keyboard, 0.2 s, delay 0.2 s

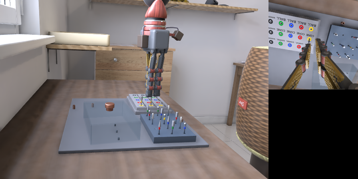R 61 165 672, 2 100 0, 40 -1 -91, 13. Camera 251, 1 24 97, 100 -6 0

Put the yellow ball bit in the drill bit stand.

> d7 f1 s43 i1
